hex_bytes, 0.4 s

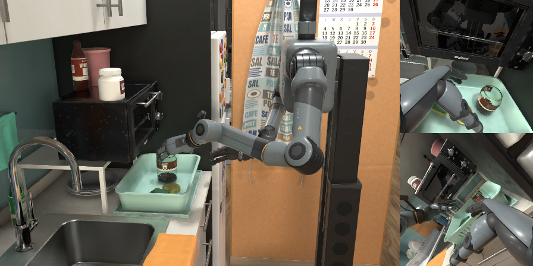R 96 561 1497, -43 4 -90, -90 4 43, 96, tips 17 -13 122, 29 106 123, 6 107 125, -18 107 121. L -101 518 1444, -8 69 72, 99 -3 14, 96, tips 17 13 122, 29 -106 123, 6 -107 125, -18 -107 121. Camera 689, 0 29 96, 100 2 0

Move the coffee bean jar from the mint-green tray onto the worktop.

5A09A86494E086178800080080080080080080080080080080080080076475CB669877E270E000800800800800800800800800800800800800
